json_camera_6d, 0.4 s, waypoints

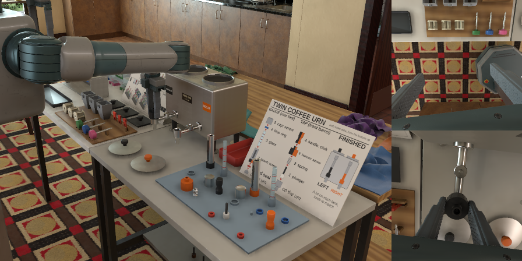R -176 -72 1781, -1 91 41, 58 34 -74, 42. L -652 -412 1799, -1 91 40, 71 29 -64, 128. Base. Camera 790, 1 -91 -41
{"right": {"position": [-0.176, -0.072, 1.781], "rotation": [0.818, -0.232, 0.526, 0.575, 0.339, -0.744], "gripper": 0.042}, "left": {"position": [-0.652, -0.412, 1.799], "rotation": [0.706, -0.282, 0.650, 0.709, 0.290, -0.643], "gripper": 0.128}, "base": [0.000, 0.000, 0.000]}

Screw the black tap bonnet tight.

{"right": {"position": [-0.175, -0.072, 1.780], "rotation": [0.897, 0.182, -0.404, -0.443, 0.364, -0.819], "gripper": 0.032}, "left": {"position": [-0.652, -0.412, 1.799], "rotation": [0.706, -0.282, 0.650, 0.709, 0.291, -0.643], "gripper": 0.128}, "base": [0.000, 0.000, 0.000]}
